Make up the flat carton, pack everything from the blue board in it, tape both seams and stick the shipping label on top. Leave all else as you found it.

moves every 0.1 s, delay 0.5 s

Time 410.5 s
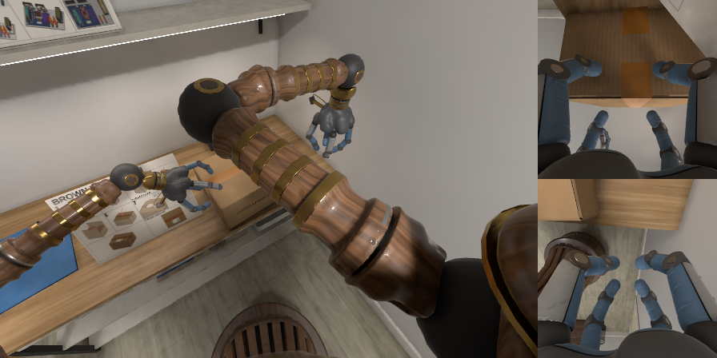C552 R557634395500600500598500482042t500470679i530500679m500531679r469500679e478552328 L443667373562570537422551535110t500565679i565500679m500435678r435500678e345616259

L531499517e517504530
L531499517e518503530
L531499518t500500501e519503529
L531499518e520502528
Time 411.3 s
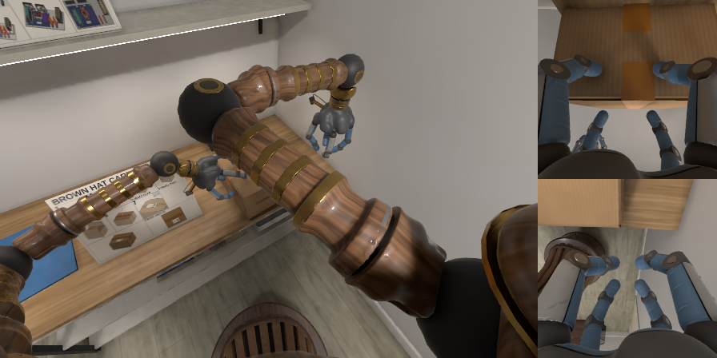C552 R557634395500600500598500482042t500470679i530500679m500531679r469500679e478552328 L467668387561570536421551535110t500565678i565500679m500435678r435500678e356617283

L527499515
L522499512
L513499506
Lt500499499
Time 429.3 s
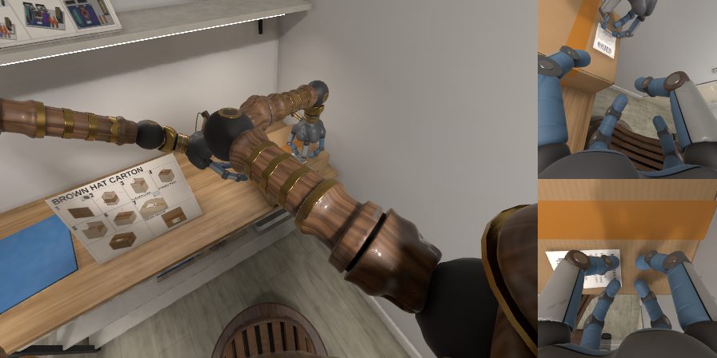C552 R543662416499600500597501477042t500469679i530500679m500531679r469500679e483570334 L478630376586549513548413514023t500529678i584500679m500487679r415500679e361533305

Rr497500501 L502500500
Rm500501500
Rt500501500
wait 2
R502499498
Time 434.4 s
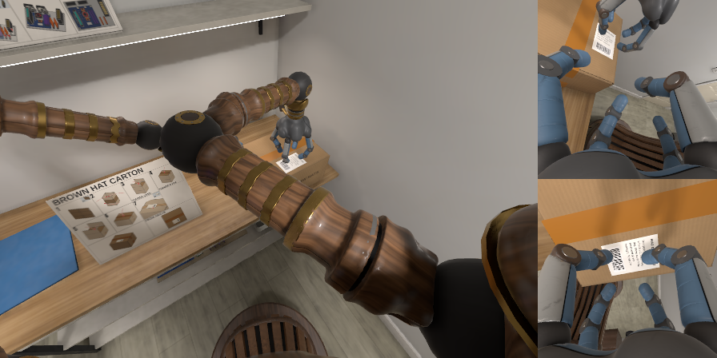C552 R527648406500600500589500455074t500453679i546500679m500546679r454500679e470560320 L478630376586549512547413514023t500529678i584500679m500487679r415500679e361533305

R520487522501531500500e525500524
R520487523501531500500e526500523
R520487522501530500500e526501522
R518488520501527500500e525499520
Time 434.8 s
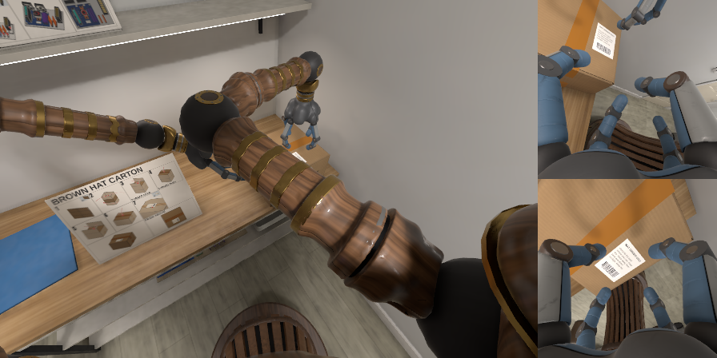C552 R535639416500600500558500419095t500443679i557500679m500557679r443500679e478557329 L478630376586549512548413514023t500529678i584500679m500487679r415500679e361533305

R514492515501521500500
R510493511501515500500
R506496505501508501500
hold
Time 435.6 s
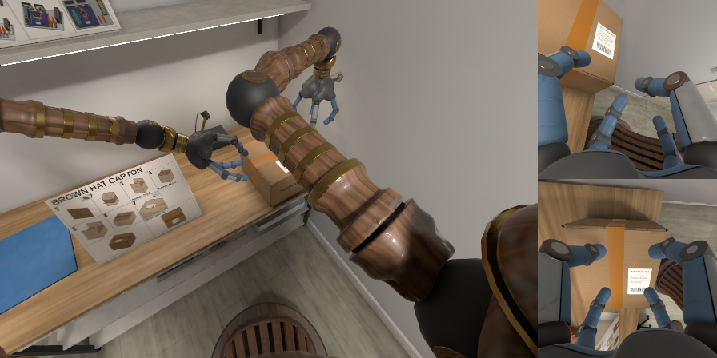C552 R550630434500600500479500402095t500443679i557500679m500557679r443500679e496555344 L478630376586549512548413514023t500529678i584500679m500487679r415500679e361533304

hold
hold
hold
hold
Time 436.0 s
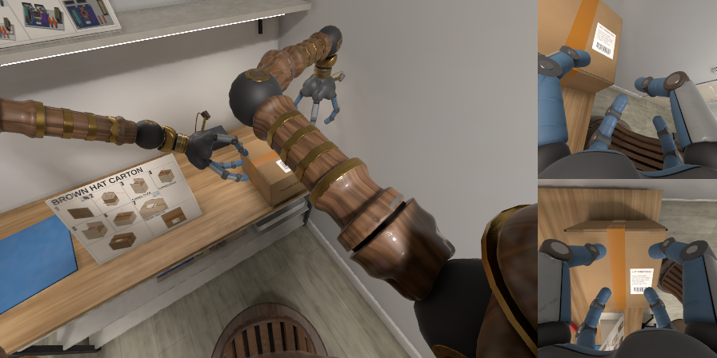C552 R550630434500600500477500403095t500443679i557500679m500557679r443500679e497555344 L478630376586549512547413514023t500529678i584500679m500487679r415500679e361533304

hold
hold
hold
hold
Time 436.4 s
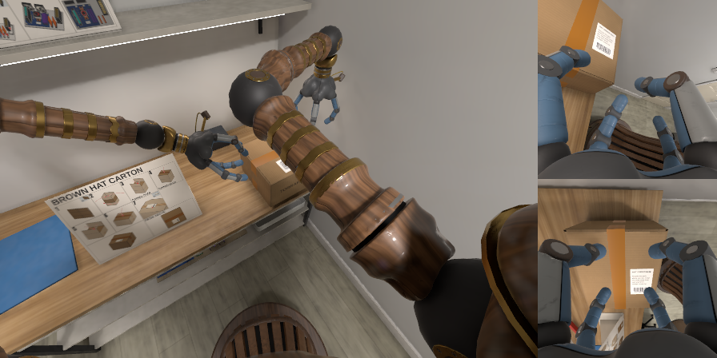C552 R550630434500600500477500403095t500443679i557500679m500557679r443500679e497555344 L478630376586549512547413514023t500529678i584500679m500487679r415500679e361533304

hold
hold
hold
hold
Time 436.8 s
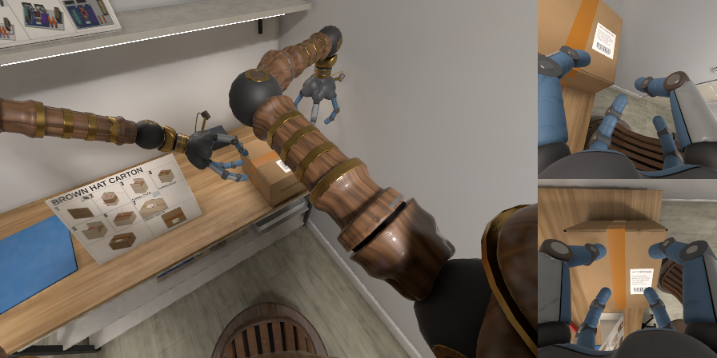C552 R550630434500600500477500403095t500443679i557500679m500557679r443500679e497555344 L478630376586549512547413514023t500529678i584500679m500487679r415500679e361533304

done
